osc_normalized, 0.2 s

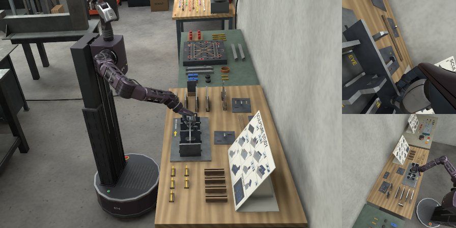R 578 -257 110, 18 -35 -92, 94 33 6, 0, tips 13 32 103, 19 45 105, 5 44 105, -8 33 52, -17 32 46. Base. Camera 935 -1778 1246, -24 79 -56, 97 24 -7

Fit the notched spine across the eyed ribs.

[-0.002, -0.002, -0.035, 0.000, 0.000, 0.000, 1.00, 0.000, 0.000, 0.000, 0.000, 0.000, 0.000, 0.000, 0.000, 0.000, 0.000, 0.000, 0.000, 0.000, 0.000, 0.000, 0.000, 0.000, 0.000]
